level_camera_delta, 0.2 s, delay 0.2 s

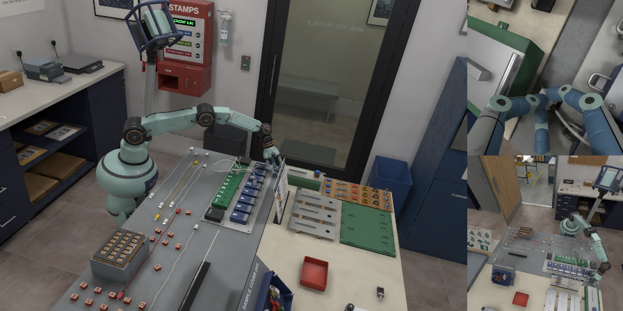R 334 1117 1651, 37 84 -39, -81 50 31, 5, tips 0 -4 140, 13 3 145, -13 1 144. Base. Camera 2023, 4 53 85, 100 -8 0

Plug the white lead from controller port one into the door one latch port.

R500495500500500500503t500508495i473489480m526492483 B500500500
